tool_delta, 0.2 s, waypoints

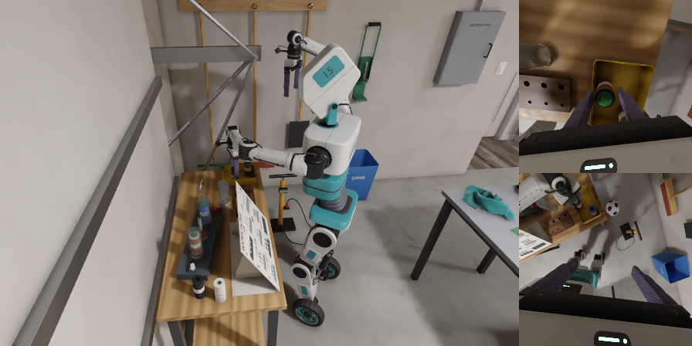R 172 564 1575, 0 100 0, 45 0 89, 128. L -140 1022 1484, 1 100 0, -36 1 93, 58. Base. Camera 1105, 0 57 82, 100 -1 0

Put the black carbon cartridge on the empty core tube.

R500500500 L500498457500500500500 B500500500
